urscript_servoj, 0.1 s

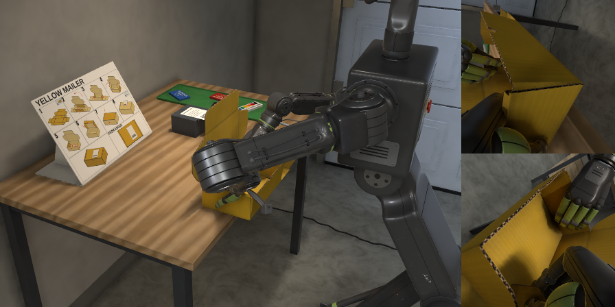R joints 28 39 -48 114 49 -64 -46, 425 -103 846, 41 -12 -91, 1 99 -12, 0, tips 17 37 124, 21 51 126, 4 45 122, -11 45 119, -28 49 109. L joints 79 46 -124 118 0 -33 21, 424 116 829, 65 11 -75, 0 99 14, 4, tips 16 -47 122, 21 -67 124, 4 -66 123, -12 -69 122, -28 -70 109. Torso joints 462. Base. Camera -104 1194 1655, 36 -80 -48, -91 -42 1
servoj([0.4818, 0.6749, -0.8349, 1.9928, 0.8558, -1.1164, -0.8034]) # right
rq_move(255) # right
set_thumb([0.017, 0.037, 0.124]) # right
set_index([0.021, 0.051, 0.126]) # right
set_middle([0.004, 0.045, 0.122]) # right
set_ring([-0.011, 0.045, 0.119]) # right
set_little([-0.028, 0.049, 0.109]) # right
servoj([1.3704, 0.8069, -2.1729, 2.0672, 0.0064, -0.5782, 0.3636]) # left
rq_move(244) # left
set_thumb([0.016, -0.047, 0.122]) # left
set_index([0.021, -0.067, 0.124]) # left
set_middle([0.004, -0.066, 0.123]) # left
set_ring([-0.012, -0.069, 0.122]) # left
set_little([-0.028, -0.070, 0.109]) # left
set_torso([0.462])
set_base([0.000, 0.000, 0.0000])

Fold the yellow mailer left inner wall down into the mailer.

servoj([0.5071, 0.6586, -0.8384, 1.9449, 0.8858, -1.1117, -0.8368]) # right
set_thumb([0.018, 0.072, 0.106]) # right
set_index([0.018, 0.027, 0.114]) # right
set_middle([0.005, 0.040, 0.120]) # right
servoj([1.3637, 0.8075, -2.1592, 2.0390, -0.0088, -0.5354, 0.3652]) # left
rq_move(255) # left
set_thumb([0.020, -0.076, 0.105]) # left
set_index([0.021, -0.060, 0.122]) # left
set_middle([0.004, -0.059, 0.120]) # left
set_base([0.000, 0.000, -0.0001])
